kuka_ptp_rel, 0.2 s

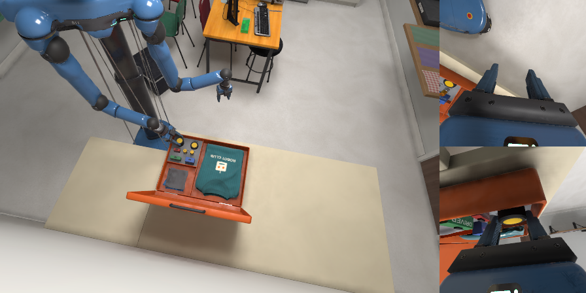R joints -56 0 80 5 -38 -7, 344 197 64, 33 58 -75, -87 50 1, 54. L joints 72 3 110 0 -113 -72, 191 562 196, 0 0 -100, 0 100 0, 60. Torso joints 823. Base. Camera 1042 169 1377, -39 19 -90, 33 94 5

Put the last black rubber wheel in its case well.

R: PTP_REL {A1 0.00, A2 0.20, A3 -0.89, A4 0.08, A5 0.69, A6 -0.10}
R: GRIP(44.7)
